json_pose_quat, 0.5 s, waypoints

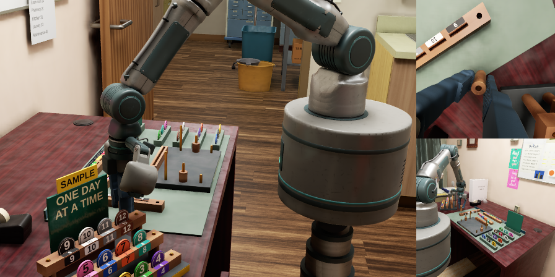R 441 482 52, 0 1 -100, -77 64 1, 21. Base. Camera -34 1436 616, 27 -90 -35, -95 -30 3
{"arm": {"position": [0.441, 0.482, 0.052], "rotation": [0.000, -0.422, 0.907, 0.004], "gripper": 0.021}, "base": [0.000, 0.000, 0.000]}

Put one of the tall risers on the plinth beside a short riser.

{"arm": {"position": [0.434, 0.316, 0.136], "gripper": 0.000}}
